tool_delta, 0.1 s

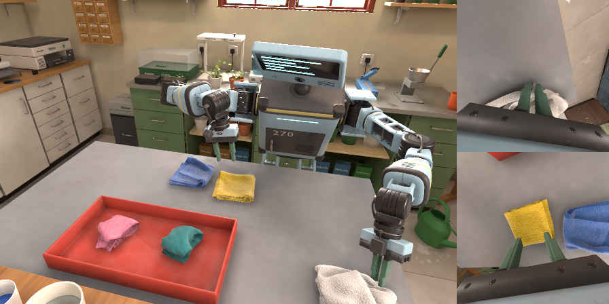R 3 526 865, 17 98 -4, -96 18 21, 44. L 411 657 472, -13 89 -43, 55 -30 -78, 10. Base. Camera 1476, 1 50 86, 100 -2 0

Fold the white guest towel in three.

L500500500500500500495
